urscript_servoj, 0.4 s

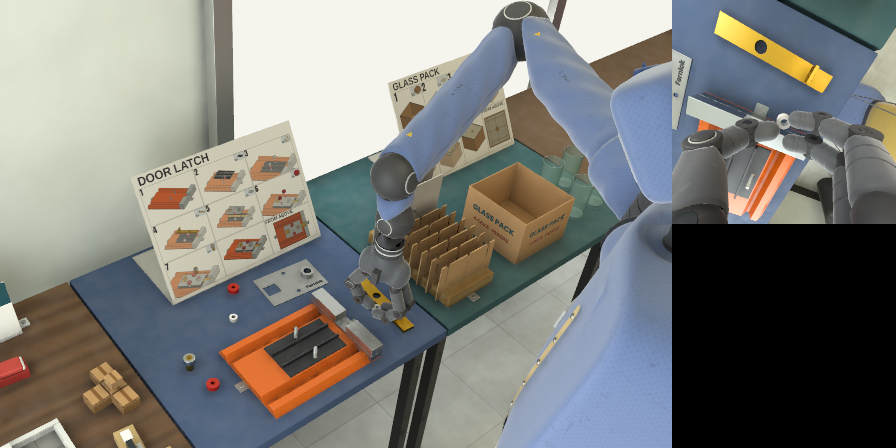R joints 101 46 -122 132 -67 -13 -9, 548 -233 70, 5 -1 -100, -100 -2 -5, 6, tips 0 -17 159, 15 15 161, -15 9 159. Torso joints 785. Base. Camera 73 862 1283, 37 -68 -64, -85 -52 7
servoj([1.7636, 0.7988, -2.1257, 2.2986, -1.1680, -0.2218, -0.1601])
rq_move(244)
set_thumb([0.000, -0.017, 0.159])
set_index([0.015, 0.015, 0.161])
set_middle([-0.015, 0.009, 0.159])
set_torso([0.785])
set_base([0.000, 0.000, 0.0000])

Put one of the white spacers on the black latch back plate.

servoj([1.8106, 0.7277, -2.1046, 2.3444, -1.1575, -0.3766, -0.4221])
rq_move(255)
set_thumb([0.000, -0.013, 0.157])
set_index([0.015, 0.010, 0.159])
set_torso([0.784])
set_base([0.000, 0.000, -0.0001])
